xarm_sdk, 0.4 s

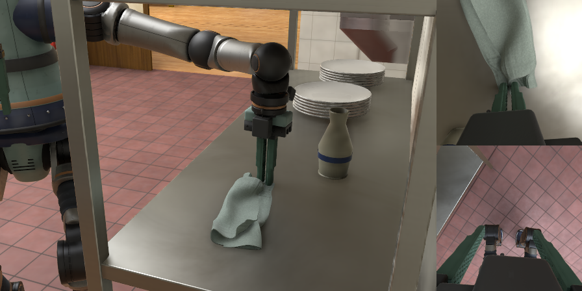R 408 43 173, 0 0 -100, 0 -100 0, 80. L 459 547 15, -1 -1 -100, -62 -78 1, 6. Camera 1262 288 432, -90 19 -38, 20 98 0
right.set_servo_cartesian([407.9, 42.6, 172.8, -180.0, -0.1, 0.0])
right.set_gripper_position(850)
left.set_servo_cartesian([459.0, 546.7, 14.6, 179.2, 0.0, -38.3])
left.set_gripper_position(64)

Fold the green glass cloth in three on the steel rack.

right.set_servo_cartesian([408.4, 43.0, 172.5, -180.0, 0.0, 0.0])
left.set_servo_cartesian([459.1, 546.8, 32.4, 178.9, 0.3, -38.4])
left.set_gripper_position(86)
